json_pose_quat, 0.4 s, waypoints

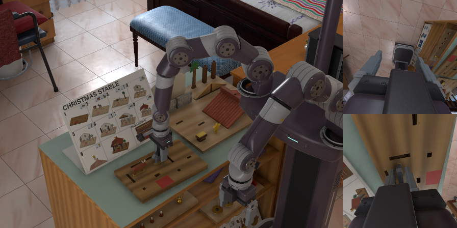R 352 -396 55, 0 1 -100, 8 100 1, 28. L 510 144 293, 0 0 -100, 0 -100 0, 94. Base. Camera 1380 829 1523, -52 -59 -62, -75 66 0
{"right": {"position": [0.352, -0.396, 0.055], "rotation": [0.001, 0.039, 0.999, 0.004], "gripper": 0.028}, "left": {"position": [0.510, 0.144, 0.293], "rotation": [0.000, -1.000, 0.000, 0.001], "gripper": 0.094}, "base": [0.000, 0.000, 0.000]}

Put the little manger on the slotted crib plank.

{"right": {"position": [0.348, -0.395, 0.100], "rotation": [-0.001, 0.030, 1.000, 0.000]}, "left": {"rotation": [0.000, -1.000, 0.000, 0.000]}}
